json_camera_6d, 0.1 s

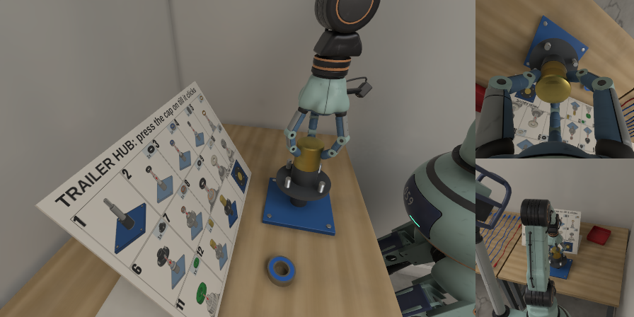R 156 -23 476, -1 83 56, -21 55 -81, 47, tips 0 -32 145, 25 15 146, -29 18 146. Base. Camera 418, 1 -83 -56
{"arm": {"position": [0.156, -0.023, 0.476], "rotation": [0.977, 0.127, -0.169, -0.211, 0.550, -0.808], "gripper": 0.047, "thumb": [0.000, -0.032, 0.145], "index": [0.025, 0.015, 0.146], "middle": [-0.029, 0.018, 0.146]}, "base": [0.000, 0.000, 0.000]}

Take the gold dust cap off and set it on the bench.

{"arm": {"position": [0.156, -0.025, 0.474], "rotation": [0.978, 0.126, -0.167, -0.209, 0.550, -0.808], "gripper": 0.032, "thumb": [0.000, 0.006, 0.123], "index": [-0.019, -0.011, 0.110], "middle": [0.017, -0.010, 0.110]}, "base": [0.000, 0.000, 0.000]}
